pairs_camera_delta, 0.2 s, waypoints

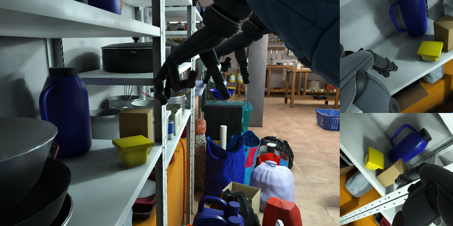R 160 -98 843, -4 92 39, -100 -4 -1, 71, tips 17 -13 122, 29 105 124, 6 44 75, -13 40 66. L 47 -37 572, 13 90 42, 97 -3 -24, 96, tips 17 13 122, 29 -106 123, 6 -107 125, -13 -40 67. Camera 321, -1 -98 -22

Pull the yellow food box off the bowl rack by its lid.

R: position x=-35 y=+36 z=-10 rotation rx=+5.9 ry=-5.6 rz=-0.3 grip=+1 thumb thumb_x=+0 thumb_y=+0 thumb_z=+0 index index_x=+0 index_y=+0 index_z=+0 middle middle_x=+0 middle_y=+0 middle_z=+0 ring ring_x=+0 ring_y=+0 ring_z=+0 | L: position x=-9 y=+8 z=+26 rotation rx=+8.0 ry=+2.7 rz=-3.0 thumb thumb_x=+0 thumb_y=+0 thumb_z=+0 ring ring_x=+0 ring_y=+1 ring_z=+0
